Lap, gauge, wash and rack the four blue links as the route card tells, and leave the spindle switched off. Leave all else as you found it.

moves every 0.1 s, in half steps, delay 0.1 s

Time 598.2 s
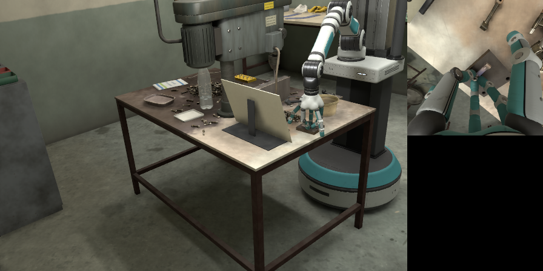C525 R599675627499600502582500557006t500489646i589471645m506509647r493508646l411471645e649570704

hold
hold
hold
hold
hold
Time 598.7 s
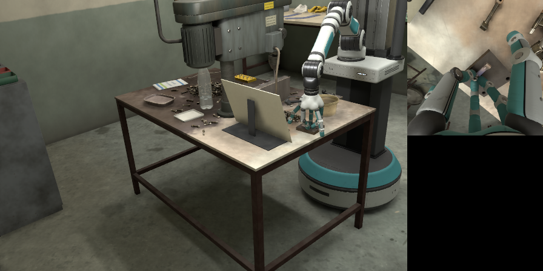C525 R599675627499600502582500557006t500489646i589471645m506509647r493508646l411471645e649570704

hold
hold
hold
hold
hold
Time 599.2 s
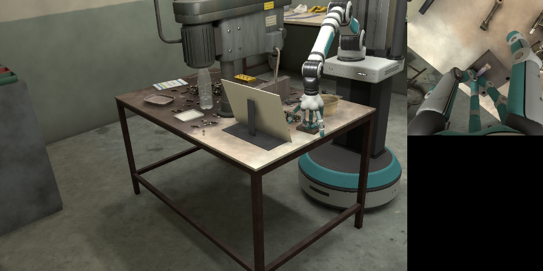C525 R599675627499600502582499557006t500489646i589471645m506509647r493508646l411471645e649570704

hold
hold
hold
hold
hold
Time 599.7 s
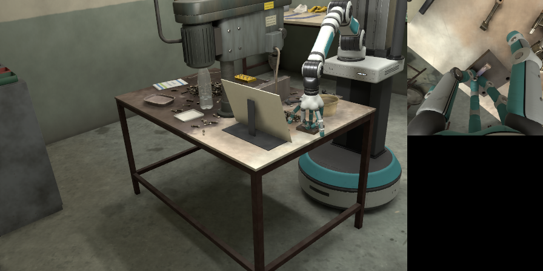C525 R599675627499600502582499557006t500489646i589471645m506509647r493508646l411471645e649570704

hold
hold
hold
hold
hold
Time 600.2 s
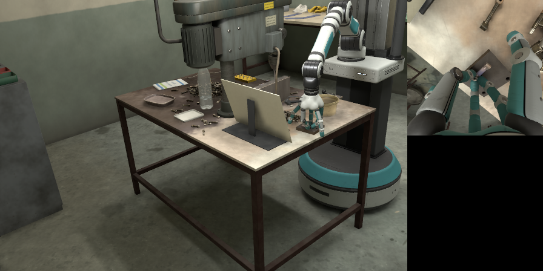C525 R599675627499600502582499557006t500489646i589471645m506509647r493508646l411471645e649570704

R501504502t501511493m496493496r505493496
R501496502t501510494m497494496r504494496
R503492501504500505500t501509495m498495497r503495497
R503488501510500511500t501508495
R504490501517500518500t501507496
